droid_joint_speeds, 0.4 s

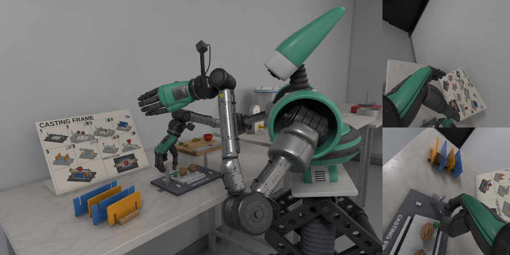R joints 74 15 -62 87 58 -82 13, 532 53 59, -11 -12 -99, 66 73 -17, 22, tips 15 28 125, 24 66 126, 6 65 125, -10 41 66, -21 39 60. L joints 39 42 17 141 49 -93 109, 466 253 373, 68 -70 -23, -69 -71 14, 96, tips 15 12 123, 21 -106 124, 4 -106 125, -13 -107 122, -28 -104 102. Torso joints 227. Base. Camera 114 1027 455, 31 -93 -21, -95 -30 -4

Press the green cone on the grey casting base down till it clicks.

[-0.02, -0.02, -0.03, -0.05, -0.03, 0.02, 0.01, 0.77, 0.000, 0.000, 0.000, 0.000, 0.000, 0.000, 0.000, 0.000, 0.000, 0.000, 0.000, 0.000, 0.000, 0.000, 0.000, 0.00, 0.00, 0.00, 0.00, 0.00, 0.00, 0.00, 0.00, 0.000, 0.000, 0.000, 0.000, 0.000, 0.000, 0.000, 0.000, 0.000, 0.000, 0.000, 0.000, 0.000, 0.000, 0.000, 0.000, 0.000, 0.000, 0.000]
